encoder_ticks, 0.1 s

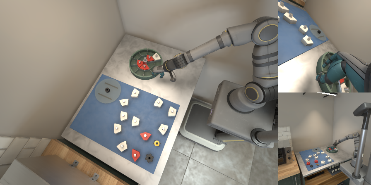R joints 48 40 62 110 -77 27 53, 548 42 96, 1 0 -100, 99 13 0, 16, tips 12 19 105, 13 60 105, 5 37 62. Torso joints 581. Base. Camera 408 418 855, 24 -28 -93, -90 -43 -10
2598,2500,2748,3297,1166,2352,2649,16,12,19,105,13,60,105,5,37,62,581,0,0,2048

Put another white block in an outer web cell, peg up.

2634,2547,2824,3314,1225,2348,2467,16,12,19,105,13,60,105,5,37,62,581,0,0,2048
